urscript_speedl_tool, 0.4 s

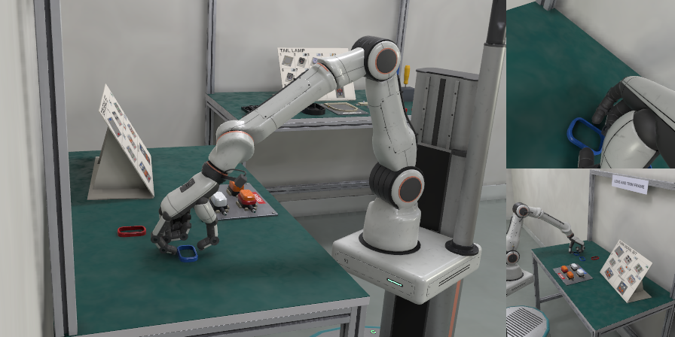R -129 653 1335, 8 100 4, -96 8 -25, 28, tips 23 32 154, 23 101 156, 8 62 106, -14 57 94, -31 55 84. Base. Camera 1459, 1 31 95, 100 -4 0

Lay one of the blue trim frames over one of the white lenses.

speedl(in_tool([0.000, 0.001, 0.012, 0.00, 0.00, 0.00]), a=5)
rq_move(205)
set_thumb([0.001, 0.006, 0.001])
set_index([0.001, -0.002, 0.002])
set_middle([0.000, 0.000, 0.000])
set_ring([0.000, 0.000, 0.000])
set_little([0.000, 0.000, 0.000])
set_base([0.000, 0.000, 0.000])
